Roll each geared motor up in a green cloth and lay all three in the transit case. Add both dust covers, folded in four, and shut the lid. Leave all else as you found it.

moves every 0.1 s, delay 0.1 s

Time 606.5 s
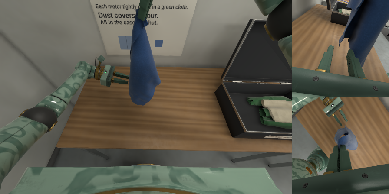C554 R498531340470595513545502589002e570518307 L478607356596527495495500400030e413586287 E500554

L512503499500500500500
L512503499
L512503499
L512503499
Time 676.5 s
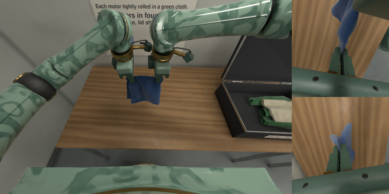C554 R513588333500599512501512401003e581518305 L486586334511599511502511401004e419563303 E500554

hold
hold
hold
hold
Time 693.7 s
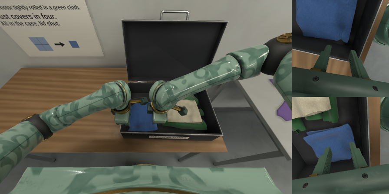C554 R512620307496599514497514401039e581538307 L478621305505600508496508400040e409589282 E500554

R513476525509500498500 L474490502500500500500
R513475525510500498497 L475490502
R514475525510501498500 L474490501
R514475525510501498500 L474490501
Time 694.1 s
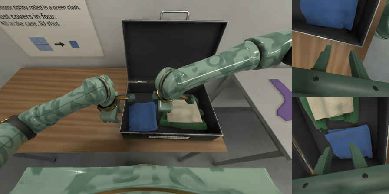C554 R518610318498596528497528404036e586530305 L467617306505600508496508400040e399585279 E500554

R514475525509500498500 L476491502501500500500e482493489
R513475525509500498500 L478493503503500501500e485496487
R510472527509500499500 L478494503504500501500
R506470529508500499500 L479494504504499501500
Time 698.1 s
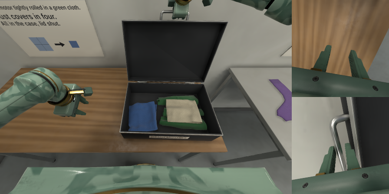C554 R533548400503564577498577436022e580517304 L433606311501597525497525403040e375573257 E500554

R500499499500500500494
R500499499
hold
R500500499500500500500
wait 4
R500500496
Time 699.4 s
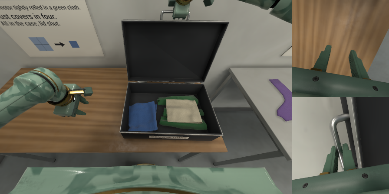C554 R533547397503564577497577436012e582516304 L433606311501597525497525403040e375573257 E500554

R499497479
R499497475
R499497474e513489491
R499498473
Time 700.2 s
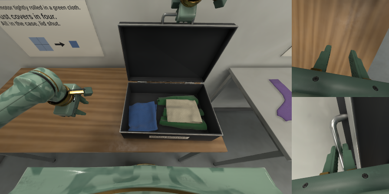C554 R532543377502564576498576436012e592509297 L433606311501597525497525403040e375573257 E500554

R499502473498500499500
R499503473
R499504474498500500500
R499505474
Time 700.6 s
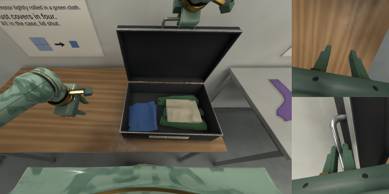C554 R532543366503565576498576435012e596506294 L433606311501597525497525403040e375573257 E500554

R499505475
R499506476
R499506478498500500500
R499506480
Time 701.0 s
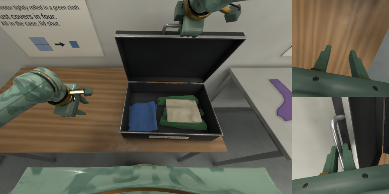C554 R532544356503565576498576435012e599504291 L433606311501597525497525403040e375573257 E500554

R499506482
R499505485498499500500
R499505488
R499504492
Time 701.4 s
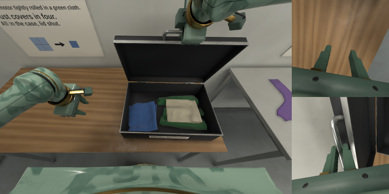C554 R531546348502566575498575434012e600502290 L433606311501597525497525403040e375573257 E500554

R499503495
hold
hold
R499501500
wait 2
R499501501
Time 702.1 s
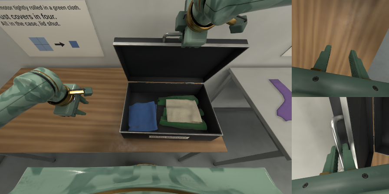C554 R531547347502567575498575433012e600502289 L433606311501597525497525403040e375573257 E500554

R499501502 B498500500
R499501504 B497500500
R499501505 B496500500
R499501506 B494500500
R499501508 B493500500
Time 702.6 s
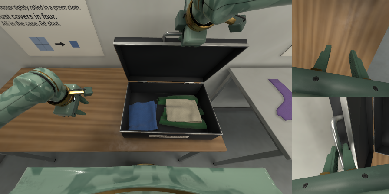C554 R531547348502567574498574433012e600502290 L433606311501597525497525403040e375573257 E500554

R499501509 B492500500
R499501510 B491500500
R500501511 B490500500
R500501512 B489500500
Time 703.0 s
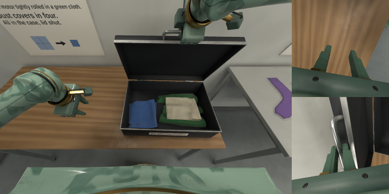C554 R531547351502567574498574433012e599503291 L433606311501597525497525403040e375573257 E500554

R500501513 B488500500
R499501514 B487500500
R499501514 B486500500
R499501515 B485500500
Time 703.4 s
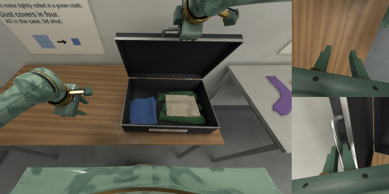C554 R531547356502567574498574433012e598505292 L433606311501597525497525403040e375573257 E500554

R500501516e496501503 B485500500
R500501517 B484500500
R500501518 B484500500
R500501517 B483500500
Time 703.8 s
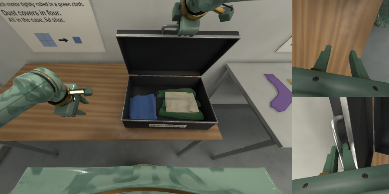C554 R531547363502567574498574433012e597506294 L433606311501597525497525403040e375573257 E500554

R500501518 B483500500
R500501518 B483500500
R500501518 B483500500
R500501518 B482500500
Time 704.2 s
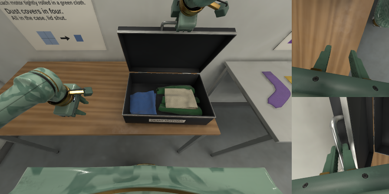C554 R531547370502567574498574433012e594508296 L433606311501597525497525403040e375573257 E500554

R500501518 B483500500
R500501518 B483500500
R500501518 B483500500
R500501517 B483500500
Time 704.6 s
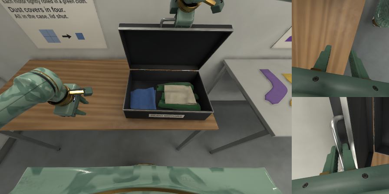C554 R531547378502567574498574433012e592510298 L433606311501597525497525403040e375573257 E500554

R500501516 B484500500
R500501516 B485500500
R500501515 B486500500
R500501514 B486500500
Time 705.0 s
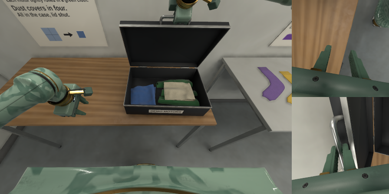C554 R531547385502567574498574433012e588512301 L433606311501597525497525403040e375573257 E500554

R500501514 B487500500
R500501513 B488500500
R500501512 B489500501
R500501511 B489500500
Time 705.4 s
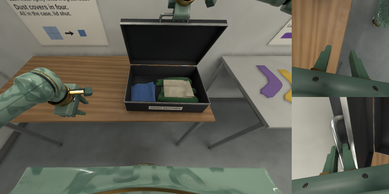C554 R531547390502567574498574433012e585514302 L433606311501597525497525403040e375573257 E500554

R499501509 B491500500
R500501508 B492500500
R500500508 B493500500
R500500506 B494500500
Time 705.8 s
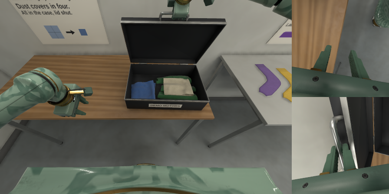C554 R531547394502567574498574433012e582515303 L433606311501597525497525403040e375573257 E500554

R500500505 B496500500
B497500500
R500500502
hold
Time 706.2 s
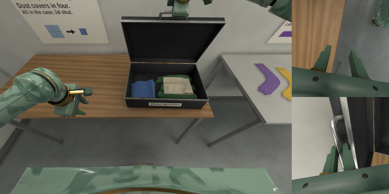C554 R531547396502567574498574433012e581515304 L433606311501597525497525403040e375573257 E500554

hold
R500501497
R500502494
R500504489
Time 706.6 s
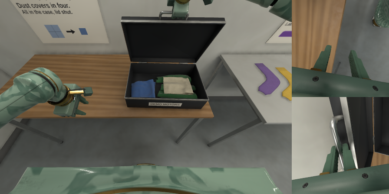C554 R531547395502567574498574433012e581515304 L433606311501597525497525403040e375573257 E500554

R500506484
R500508480
R499509477
R499511475
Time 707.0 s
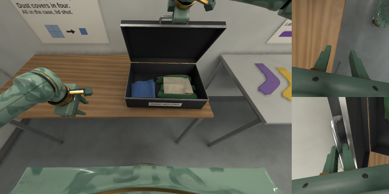C554 R531550388502567575498575434012e586515302 L433606311501597525497525403040e375573257 E500554

R499512474498500500500
R499514473
R499516472
R499518472
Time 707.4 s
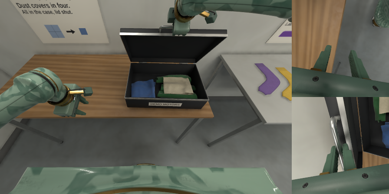C554 R531555377502567574498574433012e592515300 L433606311501597525497525403040e375573257 E500554

R499518473498500500500
R500520473e508500496
R500521474
R500522475
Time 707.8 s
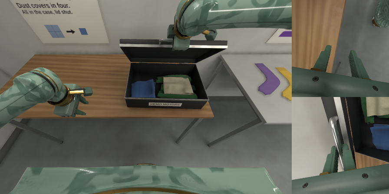C554 R531563365502568573498573432012e596515298 L433606311501597525497525403040e375573257 E500554

R500523475498500500500
R500523477
R500524478
R500525479499500500500
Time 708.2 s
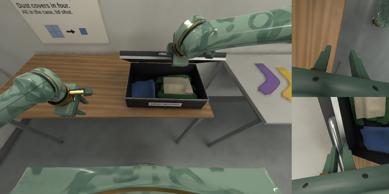C554 R530573355502569573498573431012e598518298 L433606311501597525497525403040e375573257 E500554

R500526479
R500526480499500500500
R500527482499500500500
R500526483
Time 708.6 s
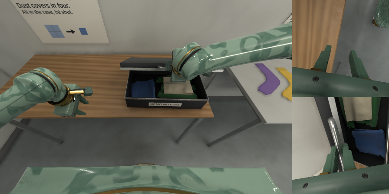C554 R530584346502569572498572431012e598523299 L433606311501597525497525403040e375573257 E500554

R500525485499500500500
R500524486
R500523488499500500500
R500521489e496510503
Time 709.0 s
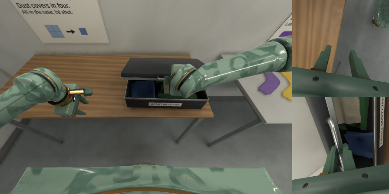C554 R530595340502570571498571430012e597530300 L433606311501597525497525403040e375573257 E500554

R500519491
R500517492499500500500
R500513493
R501510495
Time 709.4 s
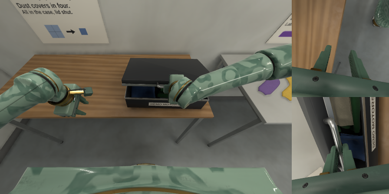C554 R530604337502571571498571429012e595535302 L433607311501597525497525403040e375573257 E500554

R501507496
hold
hold
hold
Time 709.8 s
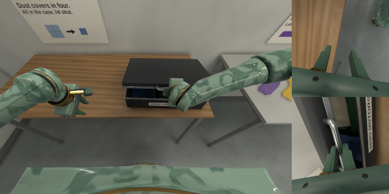C554 R530607336502571571498571429012e595537302 L433607311501597525497525403040e375573257 E500554

R501503497499501500500
R501507496
R501512495
R501515494
R501516494499500501500
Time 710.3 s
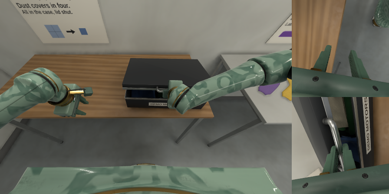C554 R530610335502571570498570429012e594540302 L433607311501597525497525403040e375573257 E500554

R501516494
R501515495
R501515495499501500500
R501513496
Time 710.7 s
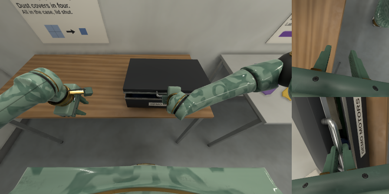C554 R530617333502572570498570429012e593545302 L433607311501597525497525403040e375573257 E500554

R501512496e497506501
R501510497e498504501
R501508497
R501504498
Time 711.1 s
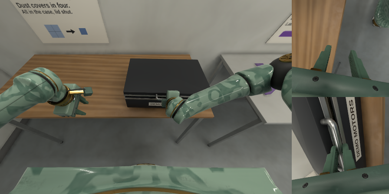C554 R530623332502572570498570428012e592548302 L433606311501597525497525403040e375573257 E500554

hold
hold
R501499498
R502500498
R502502497
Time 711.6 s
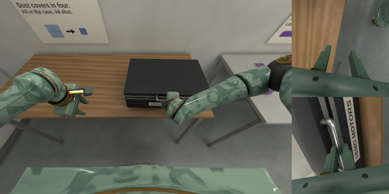C554 R530624332502572570498570428012e591549302 L433606311501597525497525403040e375573257 E500554

R502502497
R502503497
R502503497
R502503497499500501500
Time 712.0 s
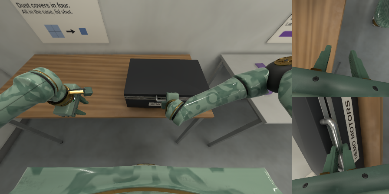C554 R530626332502572570498570428012e591550302 L433606311501597525497525403040e375573257 E500554

R502502497
R502501497
R501499499500500500500
R501499498
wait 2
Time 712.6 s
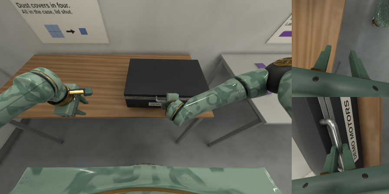C554 R529626332501572570498570428012e591551302 L433606311501597525497525403040e375573257 E500554

hold
hold
R502499498499501500500
R502499497
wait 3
R502500498
hold
R502501498
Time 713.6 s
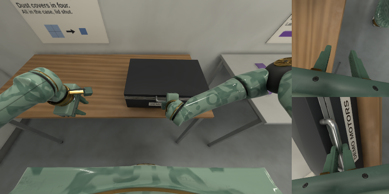C554 R530626332501572569498569428012e592551302 L433606311501597525497525403040e375573257 E500554

hold
R502502499
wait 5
R502503499
hold
hold
R502502499499501500505
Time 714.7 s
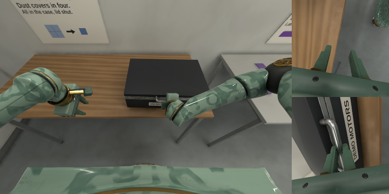C554 R530626332501572570498570428012e592551302 L433606311501597525497525403040e375573257 E500554

R502500499499501500507
hold
R500498500500500500503
hold
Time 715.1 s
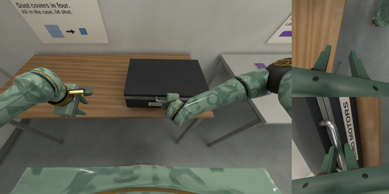C554 R530627332502572569498569428019e592551302 L433606311501597525497525403040e375573257 E500554

R500499499
R501496496
R500492493
R500490491
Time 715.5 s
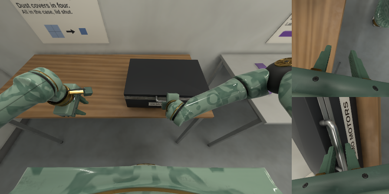C554 R530626331502572569498569428022e592551302 L433606311501597525497525403040e375573257 E500554

R501490490500500500517
R506488489
R511485489500500500533
R514483488
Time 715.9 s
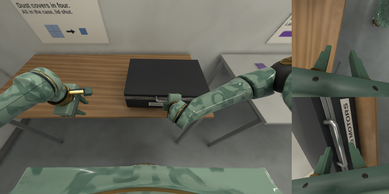C554 R531621327502572569498569428039e594549301 L433606311501597525497525403040e375573257 E500554

R515483489500501500507
R518486493498501500500e518483492
R521488499495500500506e522479488
R522489501494500500500
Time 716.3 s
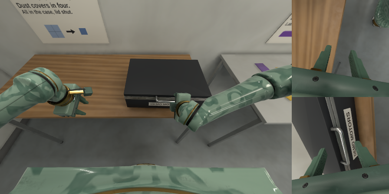C554 R538615323502573568497568427062e601544298 L433606311501597525497525403040e375573257 E500554

R522489501494500500507
R522489500494500500500
R522489501495500500507
R522490501495501500500
